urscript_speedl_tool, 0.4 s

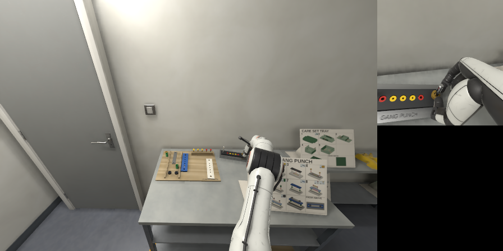R 474 715 833, -20 96 19, 65 -2 76, 4, tips 25 47 155, 26 82 157, 9 64 89, -15 61 79, -32 59 72. Base. Camera 756, 0 46 89, 100 0 0

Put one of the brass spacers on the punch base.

speedl(in_tool([-0.006, 0.000, 0.019, 0.00, 0.00, 0.00]), a=5)
rq_move(255)
set_thumb([0.001, 0.008, -0.002])
set_index([0.001, -0.005, -0.003])
set_middle([0.000, 0.000, 0.000])
set_ring([0.000, 0.000, 0.000])
set_little([0.000, 0.000, 0.000])
set_base([0.000, 0.000, 0.000])
